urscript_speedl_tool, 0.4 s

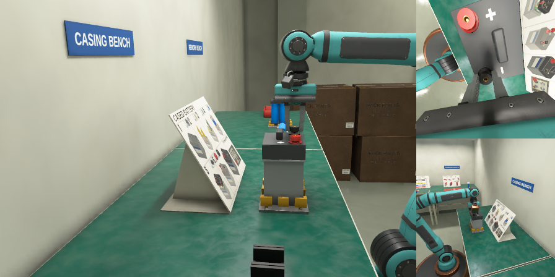R 239 204 1020, 0 100 0, -97 -1 24, 27. Camera 403, -1 22 98, 100 4 0

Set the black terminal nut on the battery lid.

speedl(in_tool([0.000, 0.002, 0.000, 0.00, 0.00, 2.05]), a=5)
rq_move(254)
